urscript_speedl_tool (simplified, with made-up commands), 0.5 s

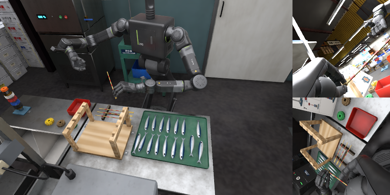R -445 565 944, 87 -5 -49, -15 92 -36, 16, tips 15 25 124, 15 68 126, 6 44 75, -10 40 66, -21 39 59. L -238 687 793, -82 55 -15, 54 84 9, 0, tips 15 -42 124, 20 -56 126, 4 -53 124, -13 -49 121, -27 -51 110. Base. Camera 876, -4 68 73, 100 7 0

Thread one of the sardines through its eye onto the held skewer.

right: speedl(in_tool([0.000, 0.000, 0.000, 0.00, 0.00, 0.00]), a=5)
right: rq_move(214)
right: set_thumb([0.000, 0.000, 0.000])
right: set_index([0.000, 0.000, 0.000])
right: set_middle([0.000, 0.000, 0.000])
right: set_ring([0.000, 0.000, 0.000])
right: set_little([0.000, 0.000, 0.000])
left: speedl(in_tool([-0.004, -0.088, -0.059, 0.28, 0.78, 0.45]), a=5)
left: rq_move(255)
left: set_thumb([-0.003, 0.000, 0.000])
left: set_index([0.001, 0.000, 0.000])
left: set_middle([0.000, 0.000, 0.000])
left: set_ring([0.000, 0.000, 0.000])
left: set_little([0.000, 0.000, 0.000])
set_base([0.000, 0.000, 0.000])
